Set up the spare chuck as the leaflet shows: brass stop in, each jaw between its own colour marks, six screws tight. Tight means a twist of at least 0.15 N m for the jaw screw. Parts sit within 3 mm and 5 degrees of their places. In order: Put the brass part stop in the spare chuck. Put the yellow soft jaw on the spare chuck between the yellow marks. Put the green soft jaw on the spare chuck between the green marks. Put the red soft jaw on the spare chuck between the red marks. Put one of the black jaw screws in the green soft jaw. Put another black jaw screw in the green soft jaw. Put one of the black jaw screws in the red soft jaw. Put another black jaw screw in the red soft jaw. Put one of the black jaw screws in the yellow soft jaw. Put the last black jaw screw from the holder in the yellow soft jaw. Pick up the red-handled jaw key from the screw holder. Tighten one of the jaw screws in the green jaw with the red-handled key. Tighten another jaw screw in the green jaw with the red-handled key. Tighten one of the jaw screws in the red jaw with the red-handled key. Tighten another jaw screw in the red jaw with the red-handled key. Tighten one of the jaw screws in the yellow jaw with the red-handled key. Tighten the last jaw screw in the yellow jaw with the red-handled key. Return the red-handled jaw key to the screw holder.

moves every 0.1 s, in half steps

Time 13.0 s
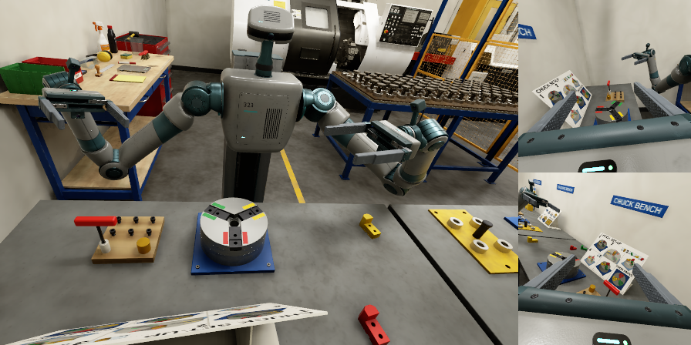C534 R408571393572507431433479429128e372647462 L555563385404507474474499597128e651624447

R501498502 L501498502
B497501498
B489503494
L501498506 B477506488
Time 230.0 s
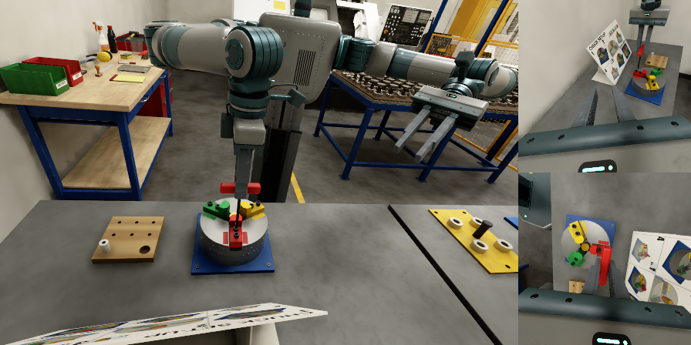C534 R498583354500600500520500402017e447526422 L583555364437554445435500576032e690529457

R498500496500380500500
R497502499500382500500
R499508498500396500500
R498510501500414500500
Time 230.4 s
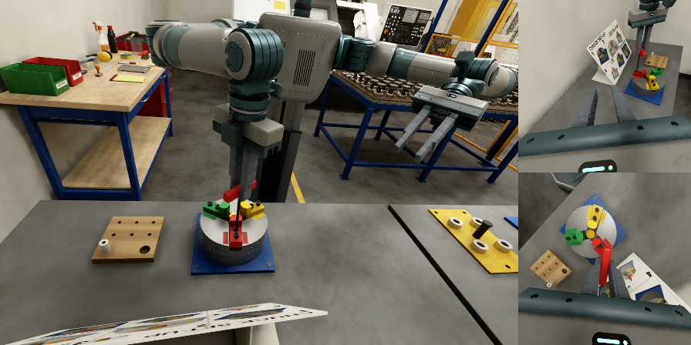C534 R498584353500600500578500438017e448526422 L583555364437554445435500576032e690529457

R498510501500446500500
hold
hold
hold
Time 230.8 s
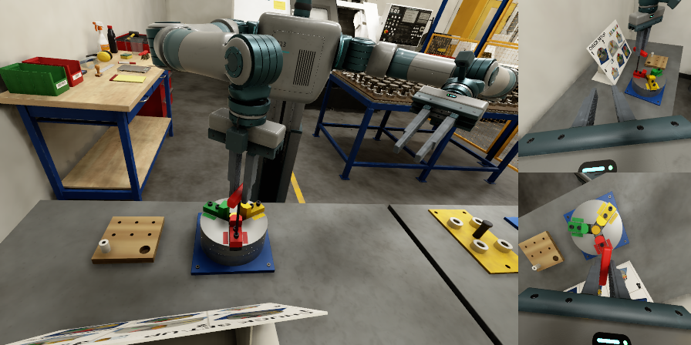C534 R498585353500600500591500458017e448526422 L583555364437554445435500576032e690529457

hold
R499502503
R499504503
R499510503
R499512503
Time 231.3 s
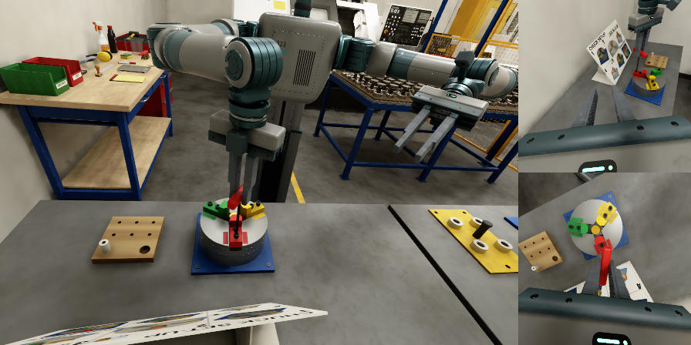C534 R498586353500600500591500458017e448527422 L583555364437554445435500576032e690529457

hold
hold
hold
hold
R497498503498542501500
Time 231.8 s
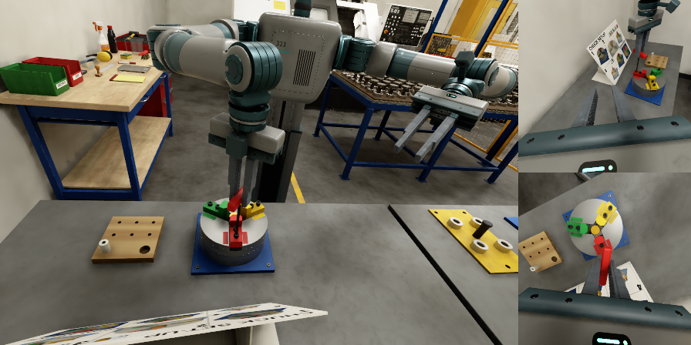C534 R498588353500600500591500458017e448528422 L583555364437554445435500576032e690529457

R497498503498584501500
R497498503499618498500
R497498503499626498500
R499498503500628500500
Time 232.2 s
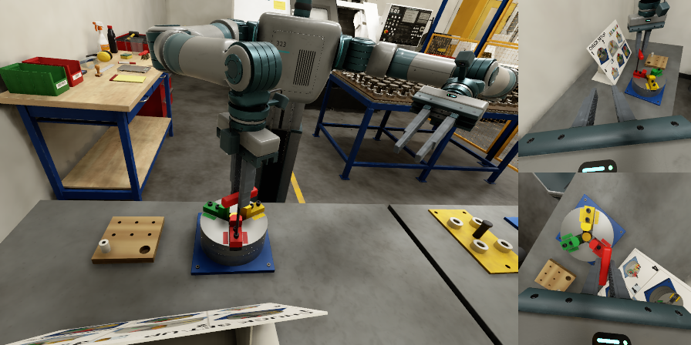C534 R498588353500600500553500415017e448528422 L583555364437554445435500576032e690529457

R499498503500628500500
R499498503500628500500
R497498503500628500500
R497498503499628498500e507512497
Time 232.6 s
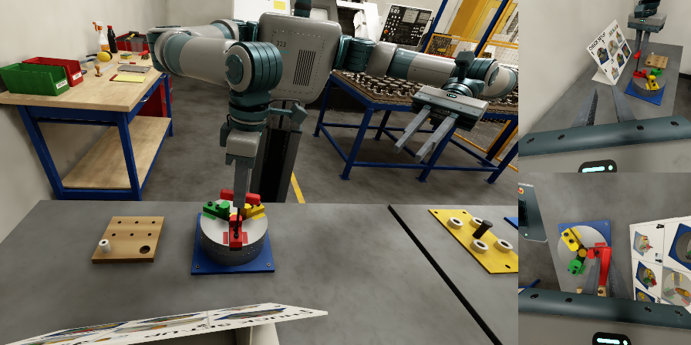C534 R498588353500600500479500402017e448529422 L583555364437554445435500576032e690529457

R497498503499630498500
R497498503500630500500
R497498503500630500500
R499500503500628500500
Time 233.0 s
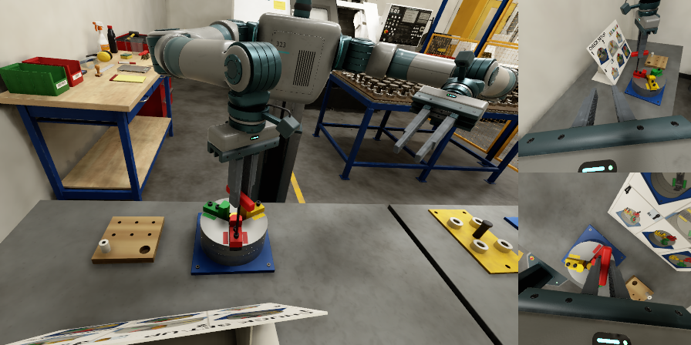C534 R498588353500600500417500444017e448530422 L583555364437554445435500576032e690529457

R497500503500628500500
R497500503500628500500
R497500503500630500500
R497500503500630500500
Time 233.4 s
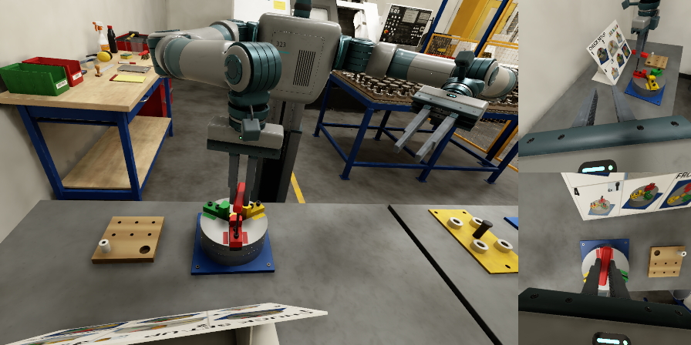C534 R498588353500600500402500518017e448531422 L583555364437554445435500576032e690529457

R497500503500630500500
R499500503500628500500
R499500503500628500500
R499500503500628500500e511518499
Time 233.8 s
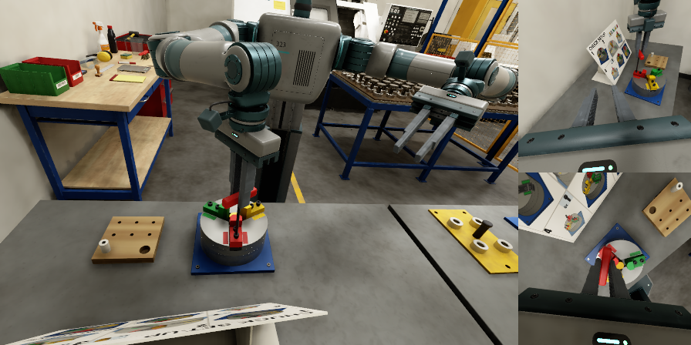C534 R498588353500600500442500581017e449532422 L583555364437554445435500576032e689529457

R497500503500630500500
R497500503499630498500
R497498503499622498500
R499490503500586500500
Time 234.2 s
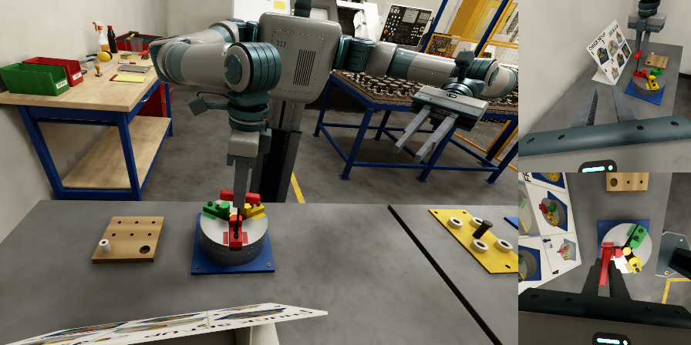C534 R498588353500600500506500600017e449534422 L583555364437554445435500576032e689529457

R499482503500538500500
R499480503500470500500
R497482503498414501500
R498494505498378501500
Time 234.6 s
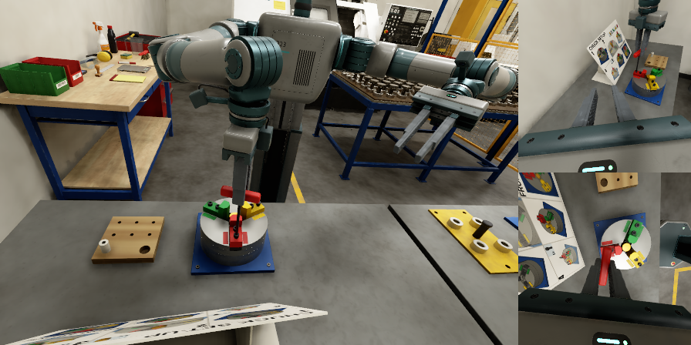C534 R498586353500600500512500599017e449533422 L583555364437554445435500576032e690529457

R497498503500366500500
R498500501500364500500
R498498501500362500500
R499498503500362500500
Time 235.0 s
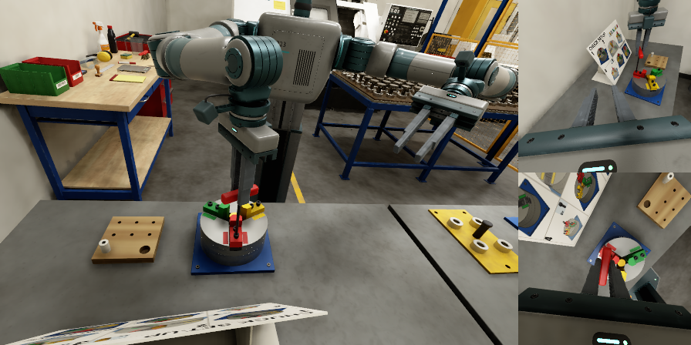C534 R498586352500600500437500577017e449531422 L583555364437554445435500576032e690529457

R497496503500362500500
R497496503499362498500
R499498503499362498500
R499500503499362498500
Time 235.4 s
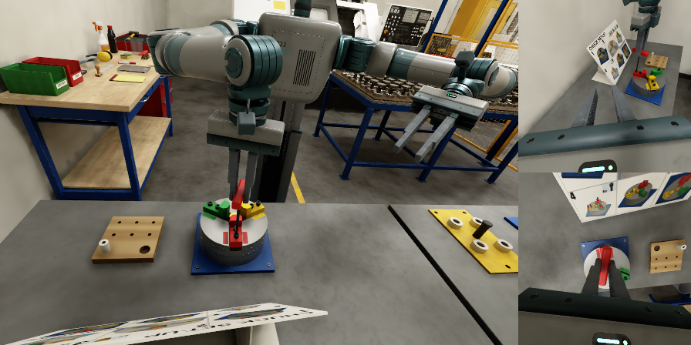C534 R498585353500600500400500506017e449530422 L583555364437554445435500576032e690529457

R499498503500362500500
R499498503500362500500
R499498503500362500500
R500498504500364500500
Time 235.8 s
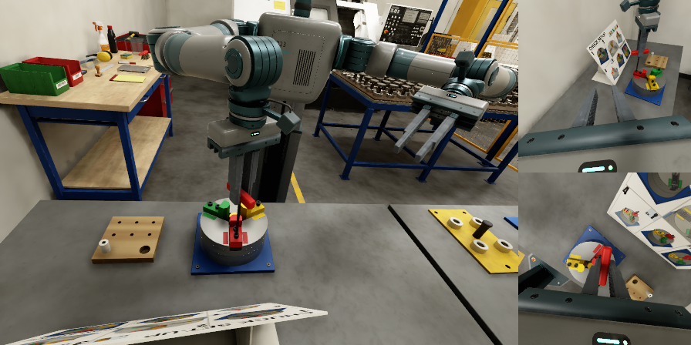C534 R498586352500600500428500431017e449529422 L583555364437554445435500576032e690529457

R497498503500364500500
R497496503500362500500
R497496503500362500500
R499496503500362500500
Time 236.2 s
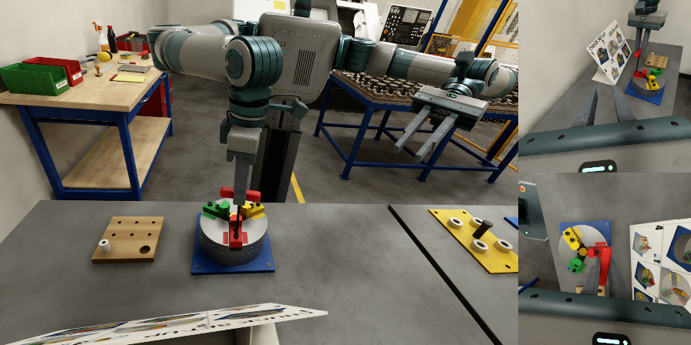C534 R498586353500600500502500400017e449528422 L583555364437554445435500576032e690529457

R500498504500362500500
R498498505500362500500
R498500505500362500500
R497498503500362500500
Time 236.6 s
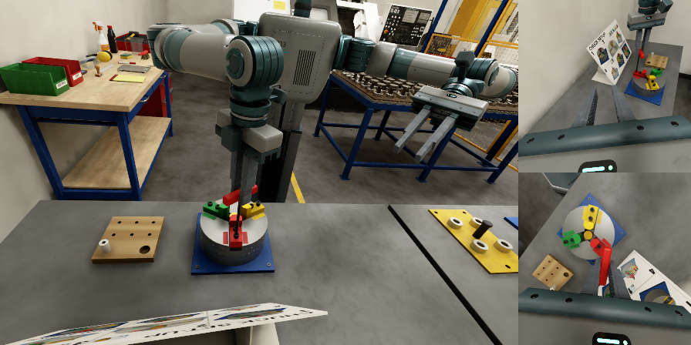C534 R499586353500600500574500433017e448527422 L583555364437554445435500576032e690529457

R497498503500362500500
R497498503500362500500
R497498503500370500500
R497498503500408500500
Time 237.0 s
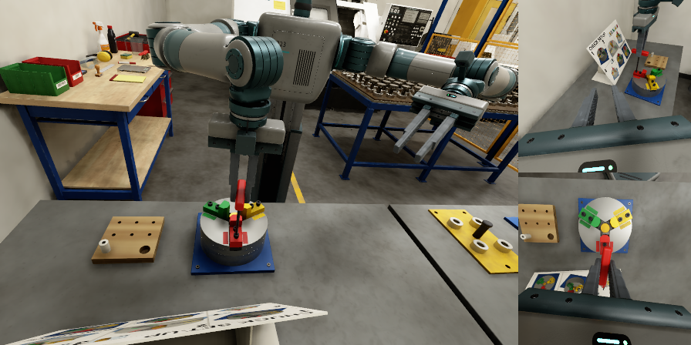C534 R498586353500600500600500508017e448526422 L583555364437554445435500576032e690529457

R497498503500452500500
hold
hold
hold
R499500503
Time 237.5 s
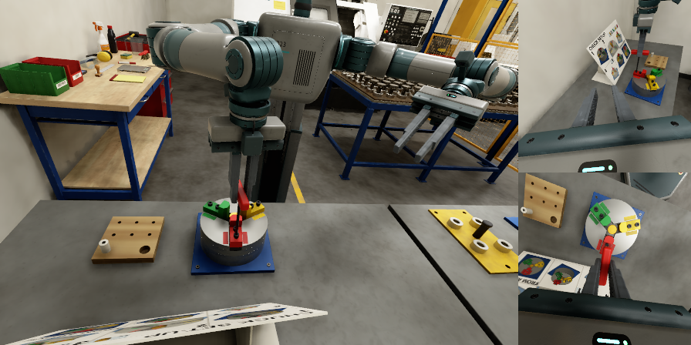C534 R498586353500600500596500529017e448526422 L583555364437554445435500576032e690529457

R499502503499498498500
R499506503
R497510503499506498500
R497508503500546500500
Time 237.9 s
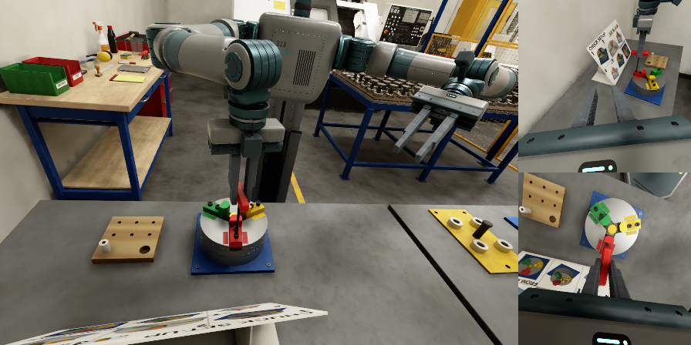C534 R498587353500600500596500527017e448527422 L583555364437554445435500576032e690529457

R499504503500590500500
R499500503500622500500
R499498503499634498500
R499498503499636498500
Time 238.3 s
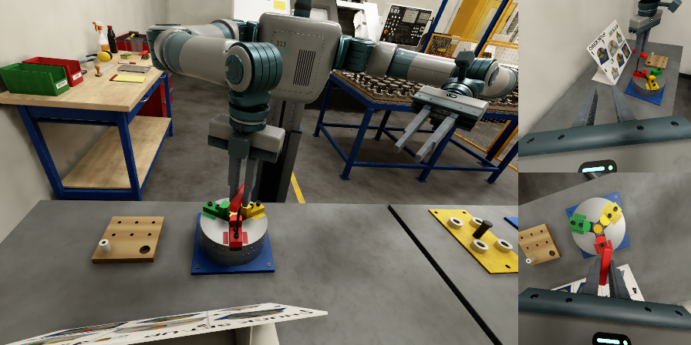C534 R498588353500600500591500459017e448528422 L583555364437554445435500576032e690529457

R499498503499638498500
R499498503499638498500e510514498 Le499502494
R499498503499638498500
R499498503499638498500
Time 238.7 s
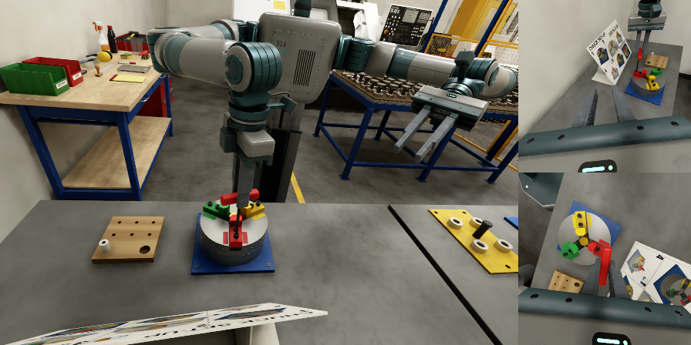C534 R498588353500600500532500405017e448529422 L583555364437554445435500576032e690529457

R499498503499638498500
R499498503499638498500
R499498503499638498500
R499498503499638498500
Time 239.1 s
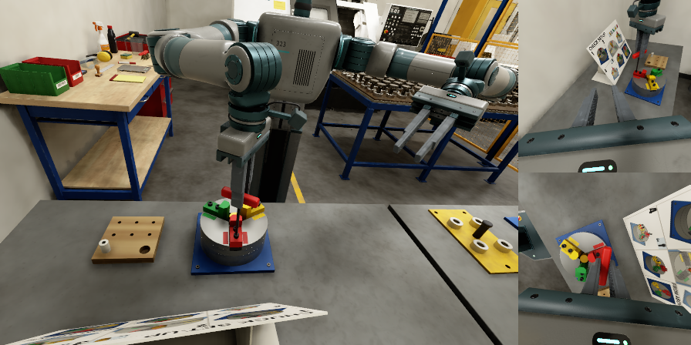C534 R498588353500600500462500408017e448530422 L583555364437554445435500576032e690529457

R499498503499638498500
R499498503499638498500
R499498503499638498500
R499498503501638497500
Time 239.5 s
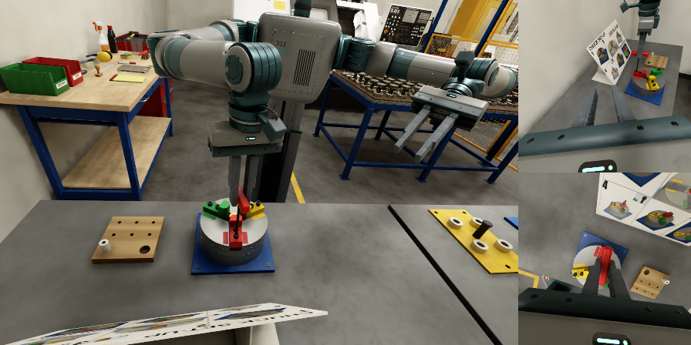C534 R498588353500600499403500475017e448531422 L583555364437554445435500576032e690529457

R499498503501638497500
R499498503499638498500
R499498503499638498500
R499498503499638498500
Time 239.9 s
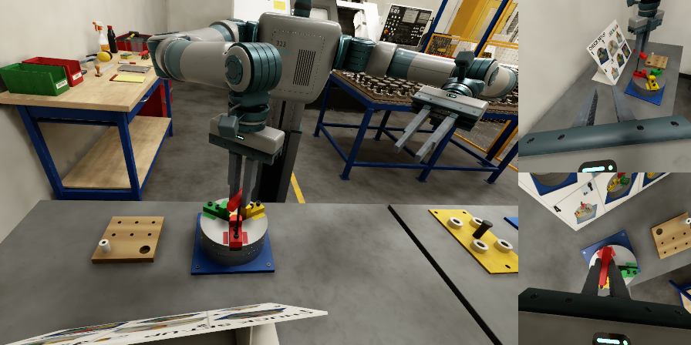C534 R498588353500600500416500554017e449532422 L583555364437554445435500576032e690529457

R497498503499638498500
R499498503499638498500
R499498503499638498500
R499498503501638497500
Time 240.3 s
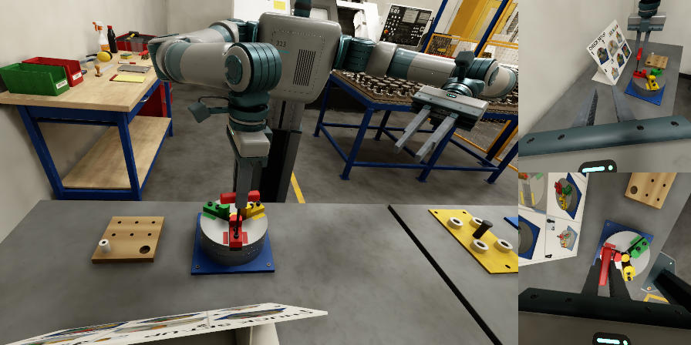C534 R498588353500600500483500599017e449533422 L583555364437554445435500576032e690529457

R499498503499630498500
R499490503499592498500
R499482503499540498500
R499480503499470498500
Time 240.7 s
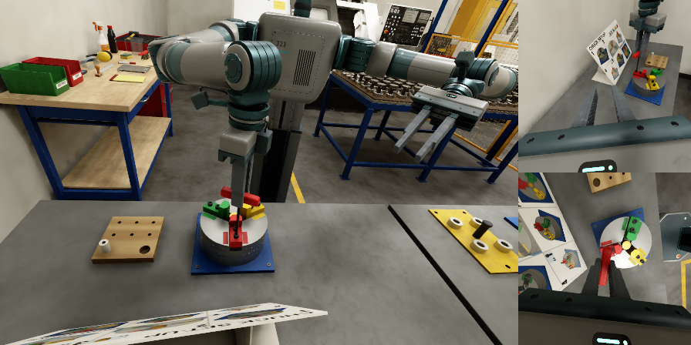C534 R498587353500600500530500595017e449534422 L583555364437554445435500576032e690529457

R499484503499414498500
R497494503498378501500
R497498503498366501500
R497500503498364501500
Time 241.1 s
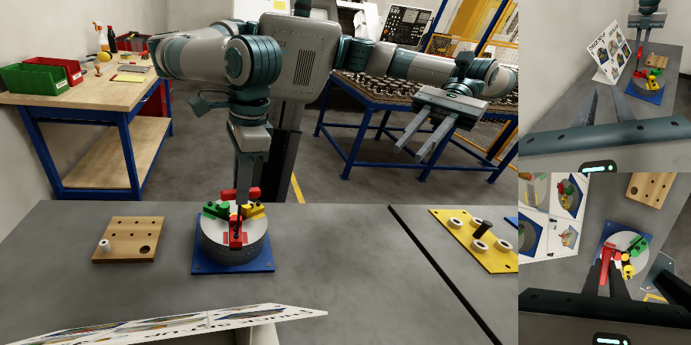C534 R498586353501600499463501593017e449532422 L583555364437554445435500576032e690529457

R497498503500364500500
R496498502498362501500
R498496501498362501500
R499498503498362501500
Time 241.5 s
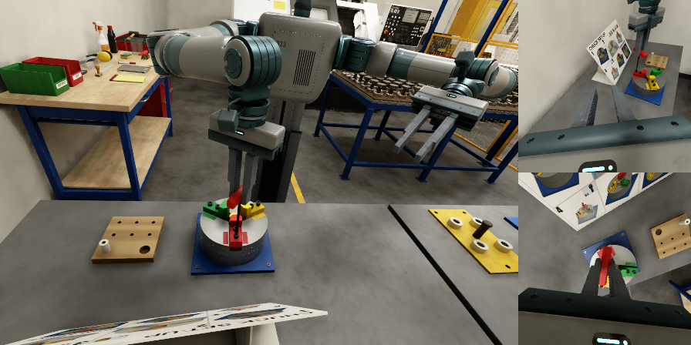C534 R498586352500600499407501536017e448530422 L583555364437554445435500576032e690529457

R499498503500362500500
R499498503500362500500
R499498503500362500500
R499498503498362501500
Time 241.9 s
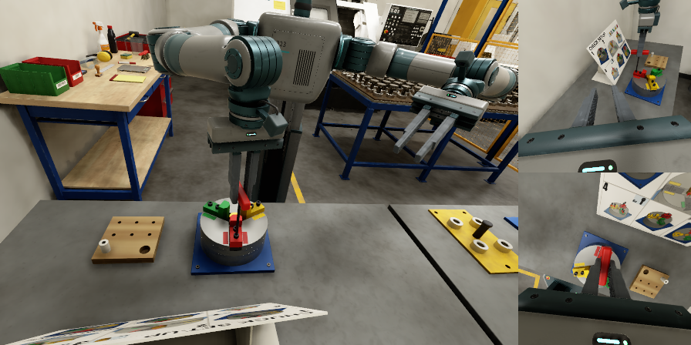C534 R498586352500600500410500456017e449529422 L583555364437554445435500576032e690529457

R498498505498362501500
R497498503500362500500
R497498503500362500500
R499498503500362500500
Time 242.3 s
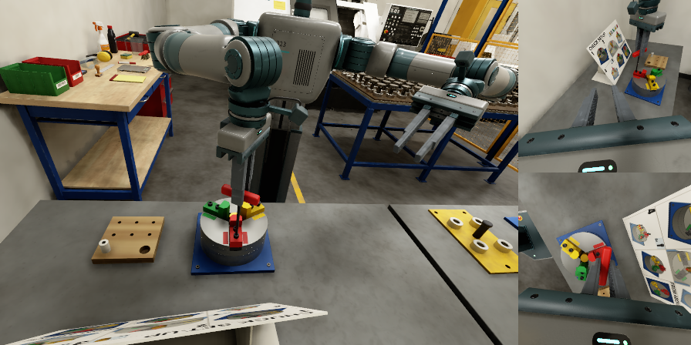C534 R498586352500600500472500404017e448528422 L583555364437554445435500576032e690529457

R499498503500362500500
R498498505500362500500
R498498505500362500500
R498498505498362501500
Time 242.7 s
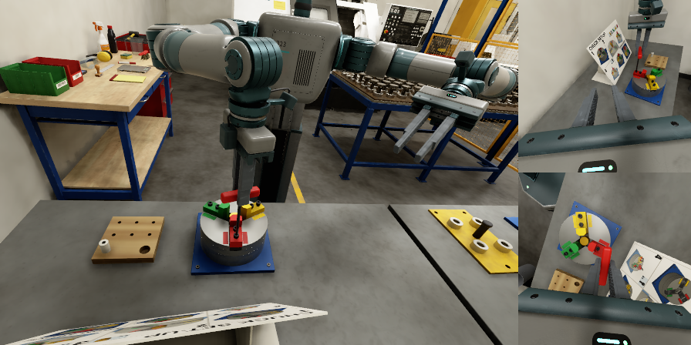C534 R499586353500600500551500414017e448527422 L583555364437554445435500576032e690529457

R497496503498362501500
R497496503500362500500
R497498503500362500500
R499500503500362500500
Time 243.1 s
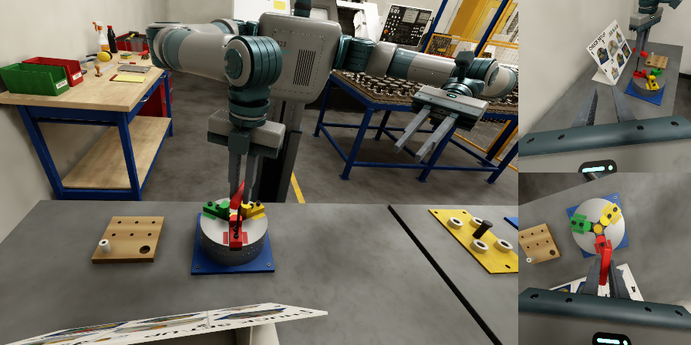C534 R499586353501600500598499479017e448527422 L583555364437554445435500576032e690529457

R499500503498370501500
R497498503498408501500
hold
hold
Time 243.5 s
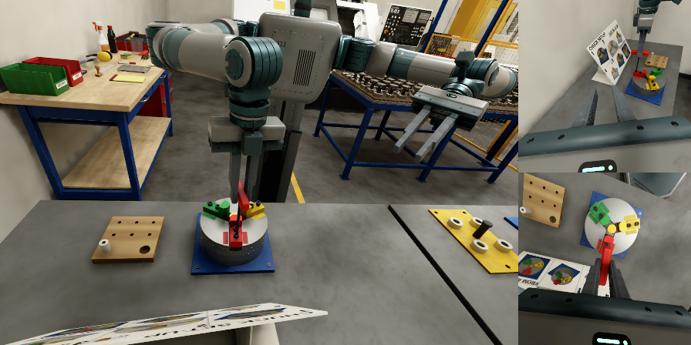C534 R499586353500600499596500529017e448526422 L583555364437554445435500576032e690529457

hold
hold
R499500503500498500500
R499502503
R497506503
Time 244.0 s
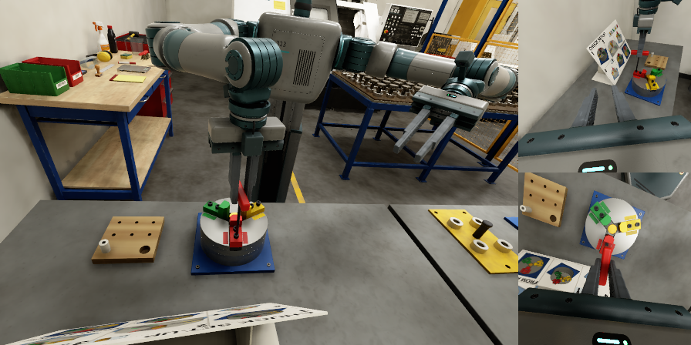C534 R499586353500600500595500530017e448526422 L583555364437554445435500576032e690529457

R497510503502508499500
R497508503502546499500
R499504503500590500500e511514495
R499500503500622500500
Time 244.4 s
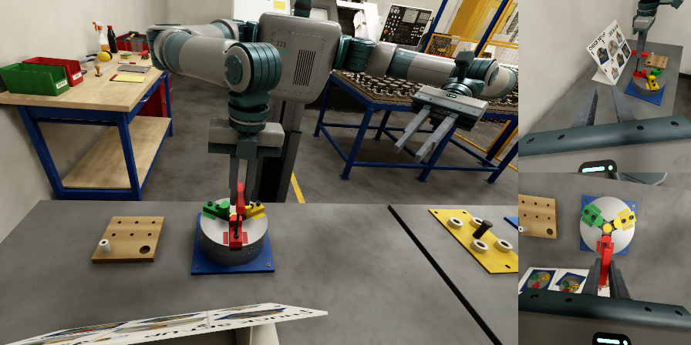C534 R498588353500600500600500499017e448528422 L583555364437554445435500576032e690529457

R499500503500634500500
R499500503499636498500
R499500503499638498500
R499500503499638498500
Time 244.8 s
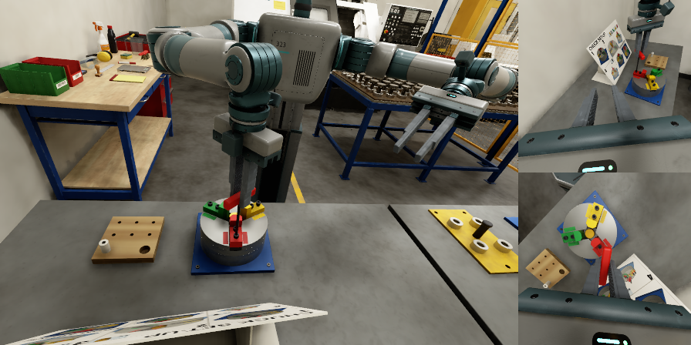C534 R498588353500600500568500426017e448529422 L583555364437554445435500576032e689529457

R499500503500638500500
R499500503500638500500
R499500503500638500500
R497500503499638498500
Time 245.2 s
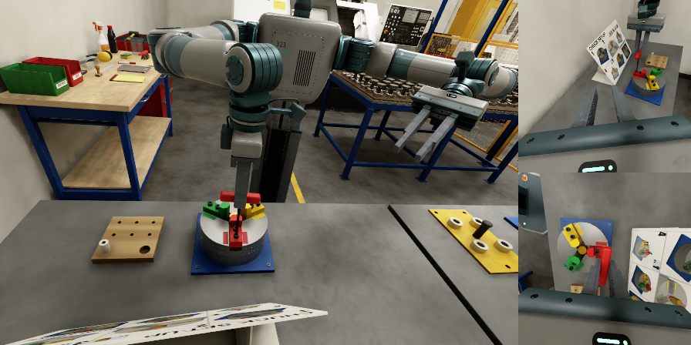C534 R499588353500600500492500400017e449529422 L583555364437554445435500576032e689529457

R497500503499638498500
R497500503499638498500
R499500503500638500500
R499500503500638500500
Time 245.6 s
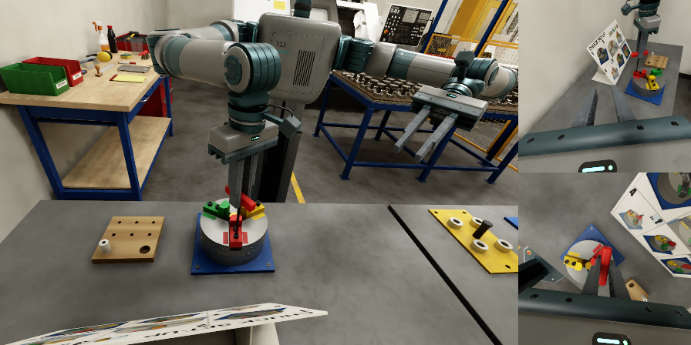C534 R498588353500600500421500438017e448530422 L583555364437554445435500576032e689529457

R499500503500638500500
R497500503500638500500e510514498
R497500503500638500500
R497500503502638499500
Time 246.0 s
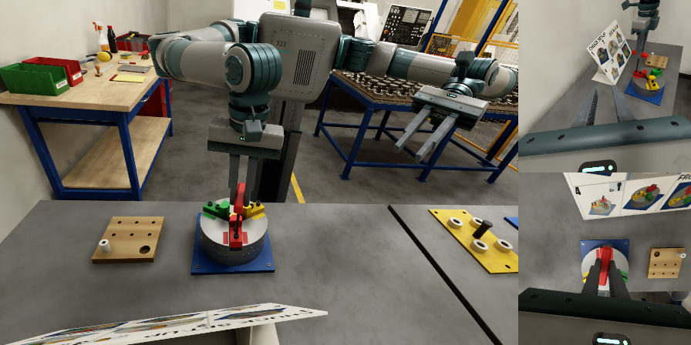C534 R498588353500600500401500516017e449532422 L583555364437554445435501576032e690529457

R497500503500638500500
R497500503500638500500
R500500504500636500500
R499500503500636500500
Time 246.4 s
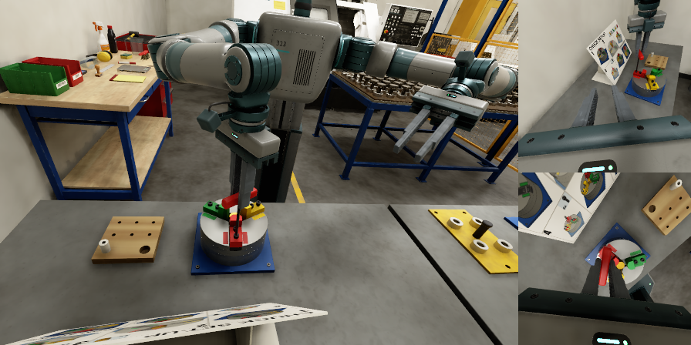C534 R498588353500600500444500583017e449533422 L583555364437554445435500576032e690529457

R499500503500638500500
R499500503502638499500
R499498503499630498500
R497490503499592498500
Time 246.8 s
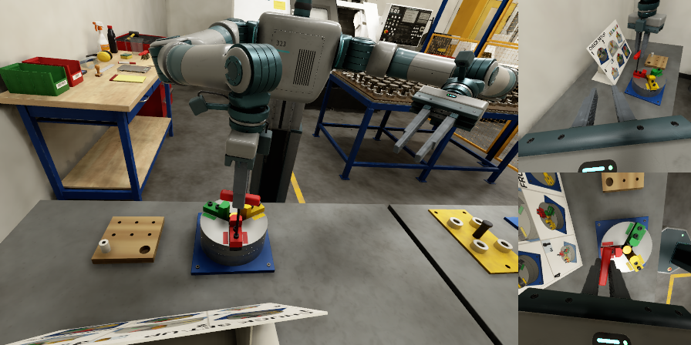C534 R498588353500600500520500598017e450534422 L583555364437554445435500576032e690529457

R498482505499542498500
R499480503499470498500
R499484503500414500500
R499492503500378500500
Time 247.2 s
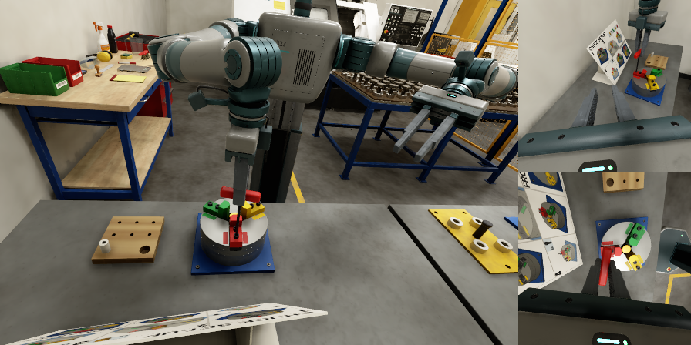C534 R498586353500600500501500600017e449533422 L583555364437554445435501576032e690529457

R499496503500366500500
R496498502498364501500
R496500502497362499500
R497498503499362498500
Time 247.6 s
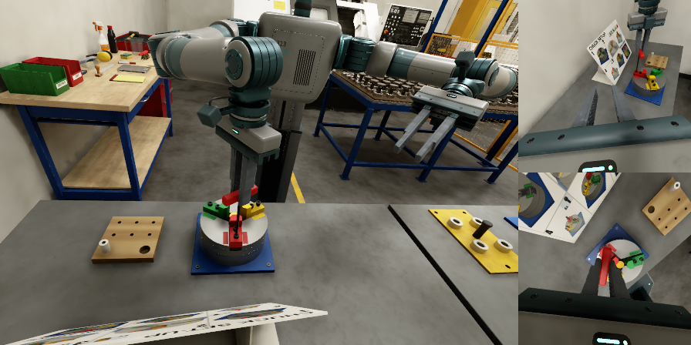C534 R498586352500600500428500570017e449531422 L583555364437554445435500576032e690529457

R497498503500362500500
R499496503500362500500
R499498503500362500500
R499498503499362498500
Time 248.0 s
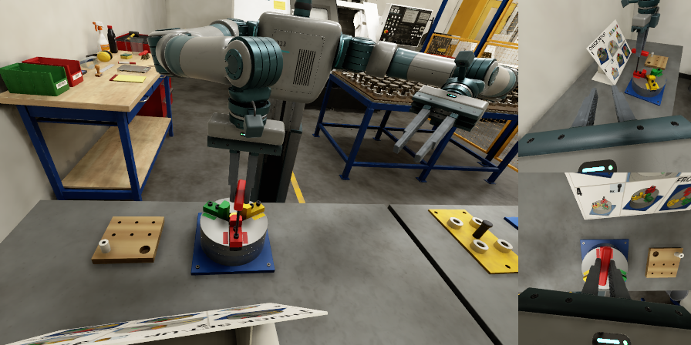C534 R498586352500600500400500494017e449530422 L583555364437554445435500576032e690529457

R499498503499362498500
R497498503499362498500
R499498503500362500500
R499498503500364500500
